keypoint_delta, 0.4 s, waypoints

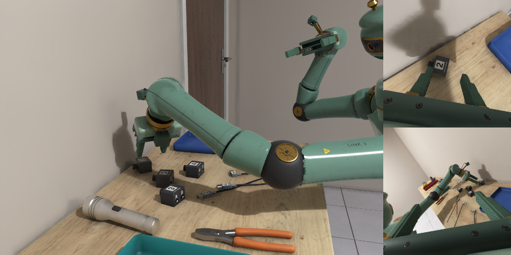R 354 43 1067, -69 12 -71, -66 28 69, 110. L -114 287 843, -26 79 55, 91 0 42, 56. Camera 1153, -1 26 97, 100 3 0

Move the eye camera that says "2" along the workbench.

R500501500499499501499499500 L476534503509503494506503500
